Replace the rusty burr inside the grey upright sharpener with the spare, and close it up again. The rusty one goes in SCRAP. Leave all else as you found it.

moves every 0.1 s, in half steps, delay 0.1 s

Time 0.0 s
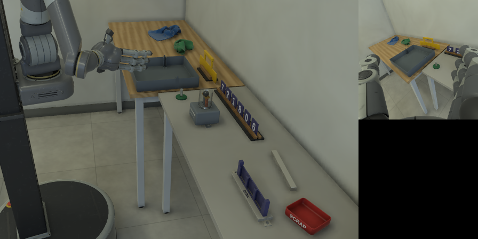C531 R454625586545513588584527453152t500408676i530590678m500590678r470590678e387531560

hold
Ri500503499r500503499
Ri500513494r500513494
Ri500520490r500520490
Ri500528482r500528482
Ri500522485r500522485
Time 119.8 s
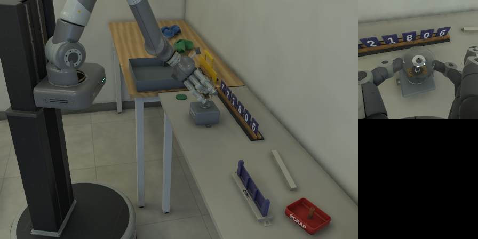C531 R536668600578562498500498400052t500461666i530603673m500536668r470595676e434538597

R498532499e525518520
R501540498
R500538500
R498530499
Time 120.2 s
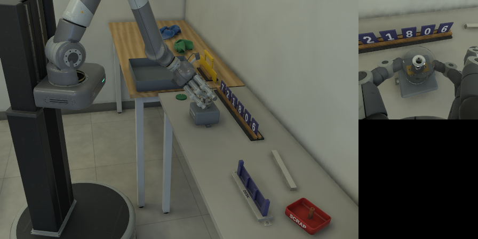C531 R536675600578562498500497400052t500461666i530603673m500536668r470595676e438542600

R500522500
R500516500
R498516499
R498518499
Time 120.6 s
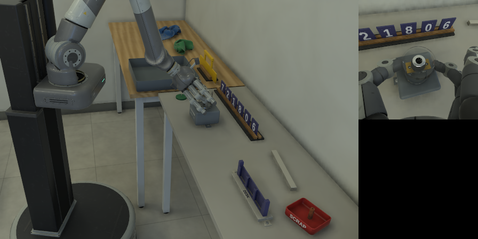C531 R536679600578562498500498400051t500461666i530603673m500536668r470595676e443545602

R498524499
R498530499
R498534499
R497534498
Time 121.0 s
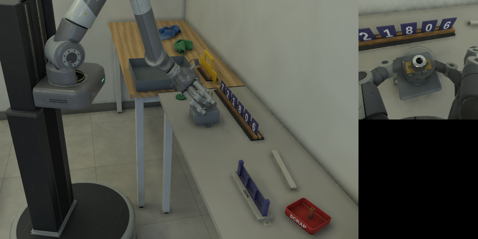C531 R537680600579561499500498400051t500462665i530603673m500536666r470595676e445546603

R497530498
R494516499
R494508499
R494500499
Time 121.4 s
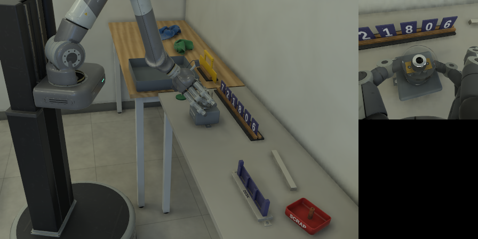C531 R537681600579562499500498400051t500461665i530603673m500536666r470595676e446547603

R496494500
R496494500
hold
hold
R497494501
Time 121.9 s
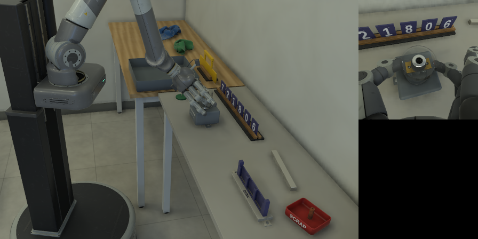C531 R536680600578562499500498400051t500461666i530603673m500536667r470595676e444546602

R498492499
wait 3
Rt500510497i500502499m500486496
R497492501t500499500i500501500m500499500
Rt500498502m500501502
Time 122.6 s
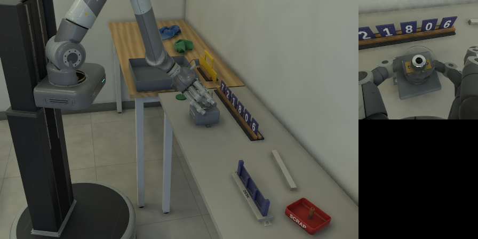C531 R536680600578562499500498400052t500461667i530603673m500536668r470595676e444545602

R498488499t500498504m500502504
R491480499t500498506i500499501m500503507
R487466499t500493509i500506496m500508509r500508496
R481440500t500488506i500513491m500512506r500517491
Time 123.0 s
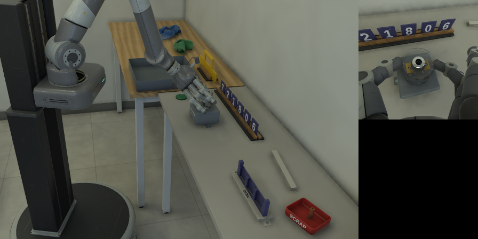C531 R536677600578562499500498400058t500458670i530604673m500539672r470595676e442543601

R477418500i500511492m500510503r500517490
R474406500t500493500i500511492m500507500r500516490
R475404499i500510492r500511491
R479420499i500509492r500511491
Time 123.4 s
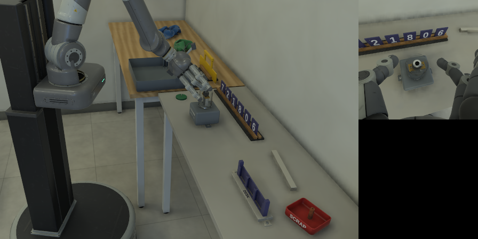C531 R531660600578562499500498400081t500446677i530615665m500551678r470612667e425534591

R484442499i500506495r500508493
R493470500
Ri500505496
R502500501i500503497
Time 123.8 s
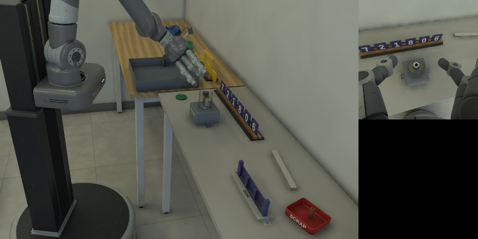C531 R527647600578562499500498400084t500445676i530622660m500553678r470623658e412529580

Rr500501499
hold
hold
hold
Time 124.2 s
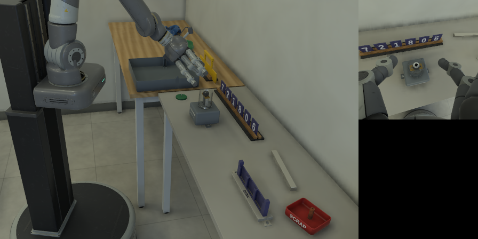C531 R527647600578562498500498400084t500445676i530625657m500553678r470624657e412529580

hold
hold
hold
hold
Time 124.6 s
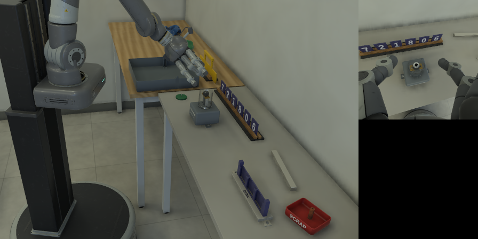C531 R527647600578562498500498400084t500445676i530625657m500553678r470625657e412529580

hold
hold
hold
hold
